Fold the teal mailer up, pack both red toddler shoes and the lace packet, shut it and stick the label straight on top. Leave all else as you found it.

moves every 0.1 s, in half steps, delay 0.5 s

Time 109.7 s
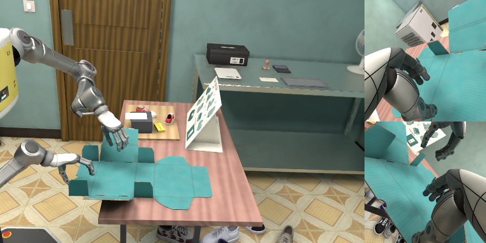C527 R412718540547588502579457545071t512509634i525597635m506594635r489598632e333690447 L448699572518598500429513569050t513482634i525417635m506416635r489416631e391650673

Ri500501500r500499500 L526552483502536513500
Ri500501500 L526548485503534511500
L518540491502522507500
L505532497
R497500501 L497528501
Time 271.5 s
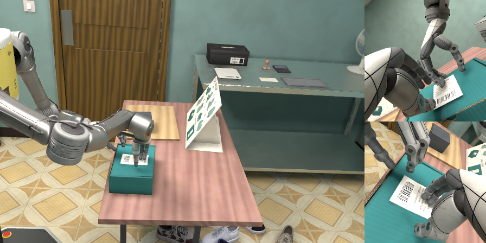C527 R466701554492599492507509599050t514523634i525585636m506592640r489579631e430628458 L451691574557582500418557498038t514476634i525422636m506423636r488422631e353694640

R481478500 L509480583503518511500e497416604
R449482502m500500501 L509478583503518511500e496406602
R437500498m500501501 L503482566501514509500
R462514494m500502501 L500488534
R489520494m500501500
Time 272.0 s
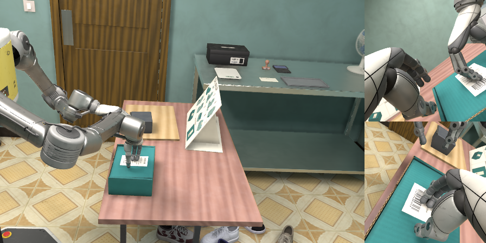C527 R464703554492599492507508599040t514523634i525579636m507578634r489579631e429629458 L452686593548587494413549511040t514477634i525421636m506422636r488421631e354678668

R500524494 L501502496500500500500
R501508496
R498484499
R499476516m500502501
R499482542
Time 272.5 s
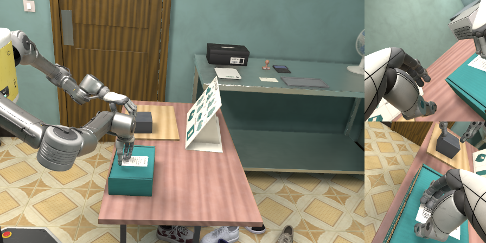C527 R455702554492599491507509599040t514523634i525579636m507578636r489579631e427630454 L453682608541591490412542522040t514477634i525421636m506422636r488421631e352663684

R496502543
R497514522
R497520501
R498520493
R497506495
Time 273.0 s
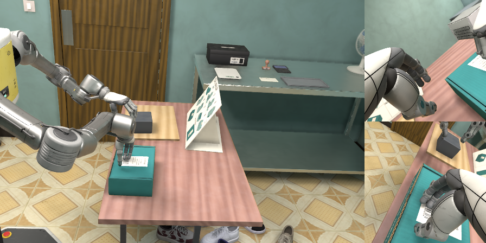C527 R456701556492599491507509599040t514523634i525579636m507579635r489579631e429630457 L454683608541591490412542522040t514477634i525421636m506422636r488421631e353664683

R498486499
R514476502
R543480504
R563494500
R571500500
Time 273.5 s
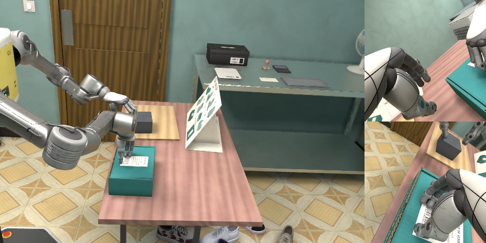C527 R456704561492599492507509599040t514523634i525579636m507578634r489579631e429632460 L454683608541591490412542522040t514477634i525421636m506422636r488421631e352664683

R558504498
R528512497
R504514493
hold
hold
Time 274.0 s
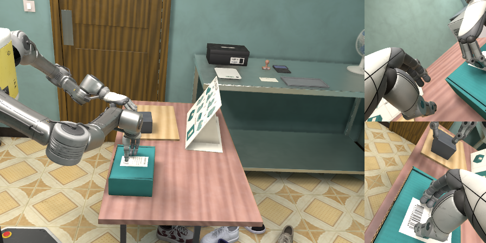C527 R465701561491599491507509599040t514523634i525579636m507579635r489579631e432629465 L454683608541591490412542522040t514477634i525421636m506422636r488421631e353664683

R496502499
hold
hold
Rm499500501
L495496496
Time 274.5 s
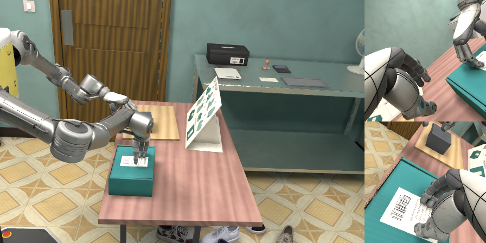C527 R471703561492599491507509599040t514523634i525579636m507579635r489579631e432630467 L454683608541591490412542522040t514477634i525421636m506422636r488421631e352664683

L493496496
Rm500501501
L497498497
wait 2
R497512495e502500507
R498516493m500502501
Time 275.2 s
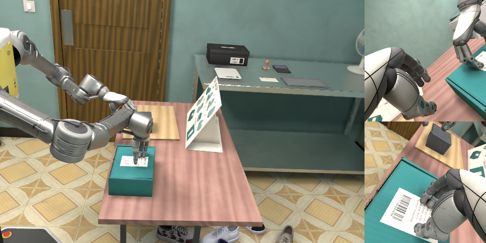C527 R471703561492599492507509599040t514523634i525579636m506578635r489579631e432630467 L453683608541591490412542522040t514477634i525421636m506422636r488421631e352664683

R497498495
R497482495m500503503
R499480477
R501486452m500499500
R498496436
R497500438m500499499
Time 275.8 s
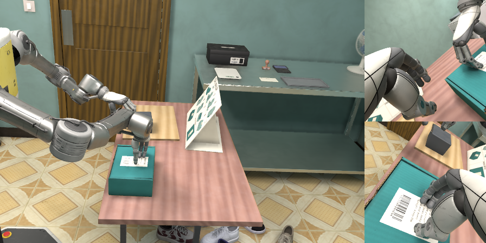C527 R471703561492599492507508599040t514523634i525579636m506578635r489579631e432630467 L453683608541591490412542522040t514477634i525421636m506422636r488421631e352664683

R497510457
R498518480m500500499
R500522494
R499516497
R499498497
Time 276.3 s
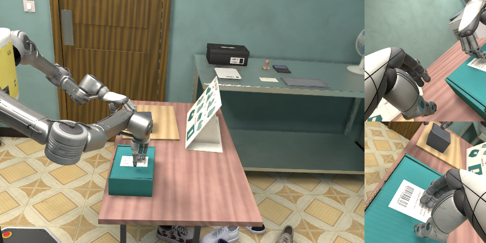C527 R471701550492599491507509599040t514523634i525579636m506579636r489579631e430628458 L453682608541591490412542522040t514477634i525421636m506422636r488421631e352664683

R494480500m500502502
R470478503m500502502e501484490
R441486502m500500501e493490477
R423498498m500500499
R425502497
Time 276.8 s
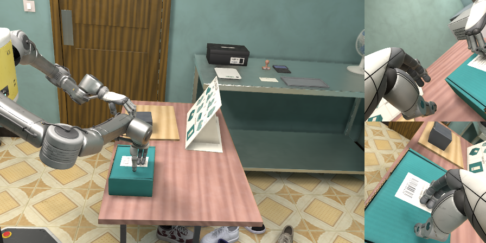C527 R471703548492599492507509599039t514523634i525579635m506578634r489579631e429629456 L453683608541591490412542522040t514477634i525421636m506422636r488421631e352664683

R453510497
R483518494
R498522493
R499516496
R497476497m500500501
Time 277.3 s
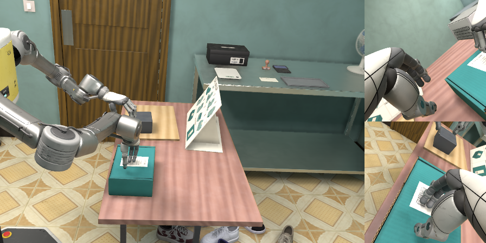C527 R458701548492599491507509599040t514523634i525579636m506579635r489579631e426628450 L453682608541591490412542522040t514477634i525421636m506422636r488421631e352664683

R501440492500502500500m500501502
R513424473501510496500m500500501
R522434446504516495500
R527448425506522494500
R532456416507524492500e460468430
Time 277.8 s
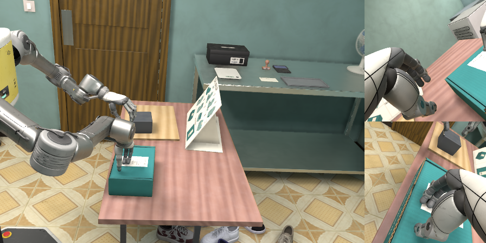C527 R456702547492599492507509599040t514523634i525579636m506579635r489579631e425629449 L453683608541591490412542522040t514477634i525421636m506422636r488421631e352664683

R533462414508526490500e457468433
R530466421507524492500
R519478449504516495500
hold
hold
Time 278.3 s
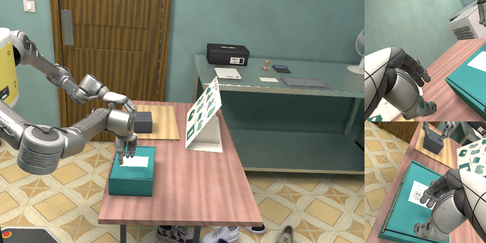C527 R462687534496600496522504598040t514523634i525579636m506579636r489579631e419620435 L453683608541591490412542522040t514477634i525421636m506422636r488421631e352664683

hold
hold
hold
hold
hold
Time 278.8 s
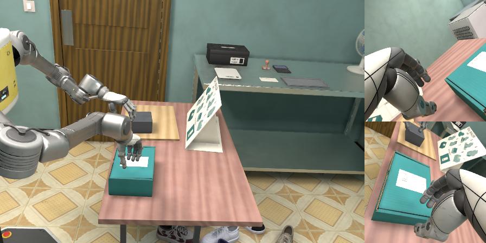C527 R467683523500600500533500594040t514523634i525579636m506579636r489579631e413616427 L453683608541591490412542522040t514477634i525421636m506422636r488421631e352664683

hold
hold
hold
hold
hold
hold
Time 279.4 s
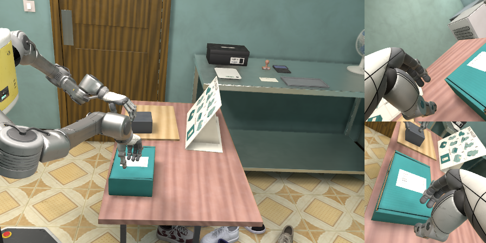C527 R466683523500600500533500594040t514523634i525579636m506579636r489579631e413616427 L453683608541591490412542522040t514477634i525421636m506422636r488421631e352664683

hold
hold
hold
hold
hold
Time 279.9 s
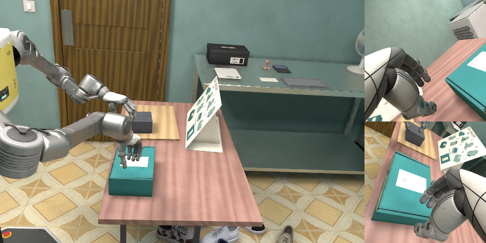C527 R466683523500600500533500594040t514523634i525579636m506579636r489579631e413616427 L453683608541591490412542522040t514477634i525421636m506422636r488421631e352664683

done
